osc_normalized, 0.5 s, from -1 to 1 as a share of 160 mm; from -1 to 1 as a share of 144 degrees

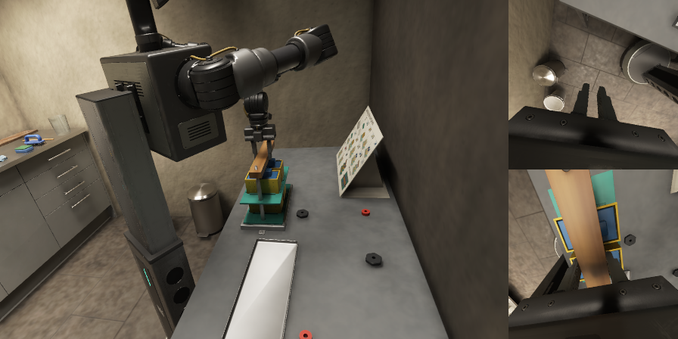R 346 -82 1034, 0 0 -100, 57 -82 0, 43. L 507 430 1117, 0 0 -100, -76 -65 0, 16. Base. Camera -334 -848 1486, 57 69 -44, 73 -68 -13

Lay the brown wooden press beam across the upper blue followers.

[0.001, -0.003, -0.090, 0.000, 0.000, 0.000, 0.41, 0.000, 0.000, 0.000, 0.000, 0.000, 0.000, 0.70, 0.000, 0.000, 0.000]
